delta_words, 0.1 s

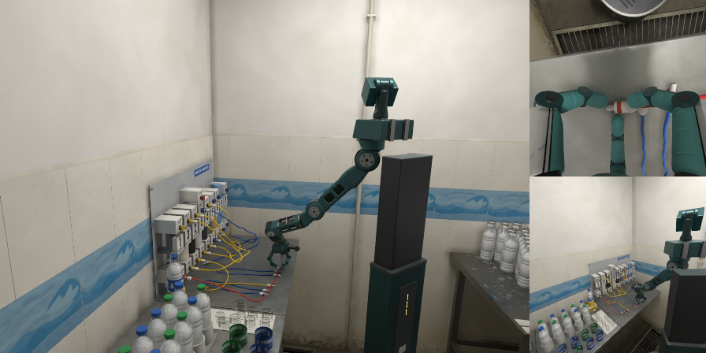R 92 836 1659, -1 100 -6, -74 -5 -67, 29, tips 0 -23 137, 20 11 137, -20 11 137. Base. Camera 849, 0 20 98, 100 -1 0

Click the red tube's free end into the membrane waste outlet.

R down 8 near 1 tipaway 0 close 1t500501500i500500500m500500500 B500500500
